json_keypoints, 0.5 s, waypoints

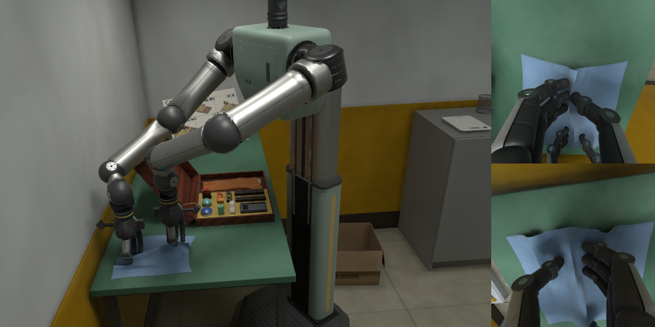R 606 -84 19, 0 1 -100, -53 -85 -1, 27, tips 0 -23 145, 23 22 147, 0 21 147, -23 21 147. L 475 -18 53, -1 0 -100, 53 85 0, 0, tips 0 4 144, 23 -14 147, 0 -10 149, -23 -14 147. Base. Camera 881 1069 858, -49 -76 -42, -83 55 -4
{"right": {"points": [605.7, -85.4, 138.7, 618.4, -64.6, 18.9, 593.6, -103.9, 18.5], "thumb": [0.0, -23.2, 144.8], "index": [23.0, 21.8, 146.6], "middle": [0.0, 21.0, 146.9], "ring": [-23.0, 21.2, 146.9]}, "left": {"points": [476.2, -18.7, 173.1, 480.4, -9.8, 53.1, 469.9, -26.8, 53.2], "thumb": [0.0, 4.4, 143.9], "index": [23.0, -14.4, 146.6], "middle": [0.0, -10.3, 149.0], "ring": [-23.0, -14.4, 146.7]}, "base": [0.0, 0.0, 0.000]}

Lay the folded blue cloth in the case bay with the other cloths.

{"right": {"points": [605.8, -85.9, 136.7, 614.9, -71.1, 16.9, 597.7, -98.4, 16.6], "thumb": [0.0, -15.1, 144.8], "index": [23.0, 12.9, 146.5], "middle": [0.0, 12.3, 146.5], "ring": [-23.0, 13.7, 146.0]}, "left": {"points": [476.6, -18.8, 172.8, 480.7, -9.9, 52.7, 470.2, -26.9, 52.8], "thumb": [0.0, -13.8, 132.9], "index": [23.0, -14.8, 146.7], "middle": [0.0, 9.4, 141.0], "ring": [-23.0, -15.0, 147.0]}}
